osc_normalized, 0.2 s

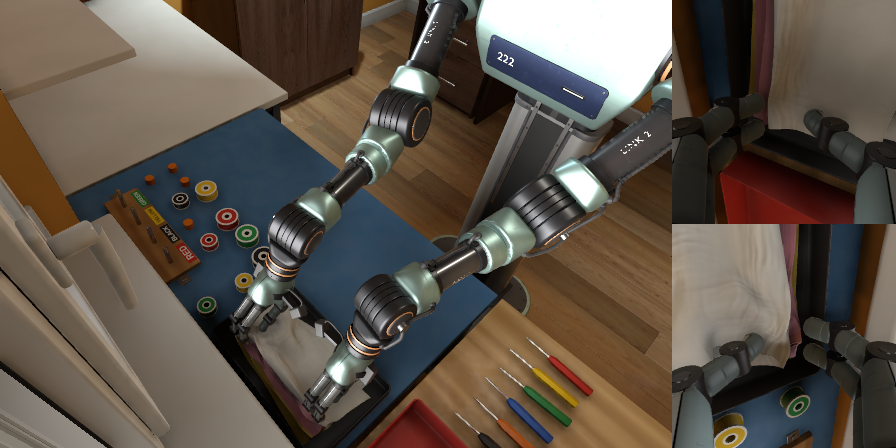R 719 -98 53, 45 0 -89, 89 0 45, 31, tips 0 -25 146, 12 23 146, -12 23 147. L 706 91 52, 44 0 -90, -90 0 -44, 30, tips 0 24 145, 12 -23 147, -12 -23 147. Base. Camera 898 258 837, -46 -44 -77, -73 68 5

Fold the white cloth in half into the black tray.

[0.002, -0.003, 0.002, 0.000, 0.000, 0.000, 0.51, 0.000, 0.000, 0.000, 0.000, 0.000, 0.000, 0.000, 0.000, 0.000, -0.006, 0.002, 0.002, 0.000, 0.000, 0.000, 0.51, 0.000, 0.000, 0.000, 0.000, 0.000, 0.000, 0.000, 0.000, 0.000, 0.000, 0.000, 0.000]
